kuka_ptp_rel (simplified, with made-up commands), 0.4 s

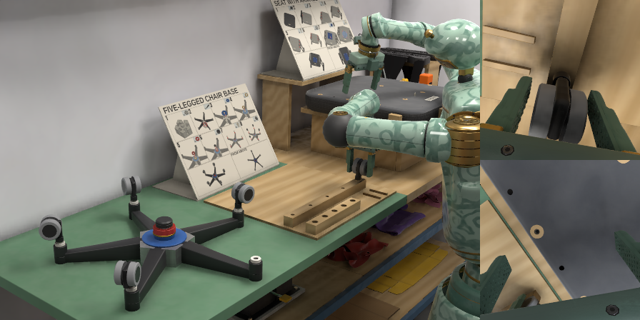R joints 156 62 -113 115 149 -124 132, 477 -330 274, 18 -14 -97, -64 -77 0, 110. L joints 104 -5 -90 93 123 -110 23, 423 -104 66, 0 0 -100, 94 -34 0, 58. Torso joints 174. Base. Camera 103 1836 758, 33 -89 -32, -94 -34 0

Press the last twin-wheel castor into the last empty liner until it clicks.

L: PTP_REL {A1 0.00, A2 -0.04, A3 0.03, A4 -0.27, A5 0.08, A6 -0.03, A7 -0.22}
L: GRIP(2.4)
